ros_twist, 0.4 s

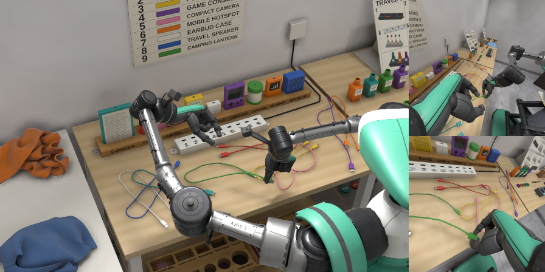R 483 88 87, -7 24 -97, 63 -74 -23, 4, tips 15 32 125, 16 58 126, 7 44 63, -10 42 57, -22 40 52. L 522 256 281, -60 -42 -68, -57 82 0, 11, tips 15 -28 124, 16 -65 126, 6 -44 74, -10 -40 66, -21 -39 60. Base. Camera -508 755 1324, 67 -31 -67, -41 -91 1

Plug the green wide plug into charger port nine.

right_twist: {linear: {x: -0.005, y: -0.057, z: 0.056}, angular: {x: 0.98, y: 0.24, z: 0.37}}
right_gripper: {position: 0.000}
right_thumb: {thumb_x: 0.000, thumb_y: 0.000, thumb_z: 0.000}
right_index: {index_x: 0.000, index_y: 0.000, index_z: 0.000}
right_middle: {middle_x: 0.000, middle_y: 0.003, middle_z: -0.001}
right_ring: {ring_x: 0.000, ring_y: 0.000, ring_z: 0.000}
right_little: {little_x: 0.000, little_y: 0.000, little_z: 0.000}
left_twist: {linear: {x: -0.058, y: -0.211, z: -0.025}, angular: {x: 0.00, y: 0.00, z: 0.00}}
left_gripper: {position: 0.010}
left_thumb: {thumb_x: 0.000, thumb_y: 0.000, thumb_z: 0.000}
left_index: {index_x: 0.000, index_y: 0.000, index_z: 0.000}
left_middle: {middle_x: 0.000, middle_y: 0.000, middle_z: 0.000}
left_ring: {ring_x: 0.000, ring_y: 0.000, ring_z: 0.000}
left_little: {little_x: 0.000, little_y: 0.000, little_z: 0.000}
cmd_vel: {linear: {x: 0.000, y: 0.000}, angular: {z: 0.000}}
